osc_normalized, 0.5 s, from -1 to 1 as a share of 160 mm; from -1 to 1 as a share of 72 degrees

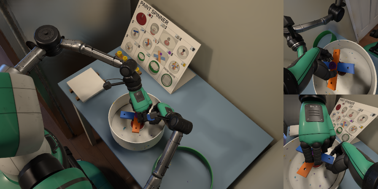R 490 -89 117, -33 33 -88, 70 71 1, 14, tips 15 26 124, 15 65 125, 7 45 63, -10 43 56, -22 42 50. L 446 -48 141, 1 3 -100, 20 98 3, 38, tips 16 -20 125, 24 -72 125, 6 -73 125, -10 -41 63, -22 -40 56. Base. Camera 131 -439 1096, 35 40 -85, 77 -64 1

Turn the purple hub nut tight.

[0.000, 0.000, 0.000, 0.000, 0.000, 0.000, 0.99, 0.000, 0.000, 0.000, 0.000, 0.000, 0.000, 0.000, 0.000, 0.000, 0.000, 0.000, 0.000, 0.000, 0.000, 0.000, 0.000, 0.002, 0.003, -0.007, -0.010, 0.574, 0.21, 0.000, 0.000, 0.000, 0.000, -0.005, 0.006, 0.000, 0.000, 0.000, 0.000, 0.000, 0.015, 0.001, 0.001, 0.002, 0.000, 0.000, 0.000]
